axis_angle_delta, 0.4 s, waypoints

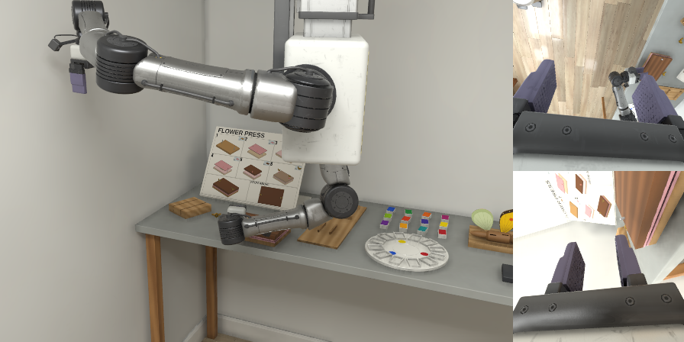R 252 -283 107, 2 -99 -14, 5 14 -99, 40. L 595 -18 560, 4 -6 -100, -27 -96 5, 94. Base. Camera -1 1304 774, 12 -95 -30, -99 -13 1

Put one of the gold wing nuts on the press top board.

right position: -2.0 -4.6 3.9; rotation: 0.55 0.55 0.62 22.4; gripper: 4.8
left position: 0.0 0.0 0.0
base: 0.0 0.0 0.0
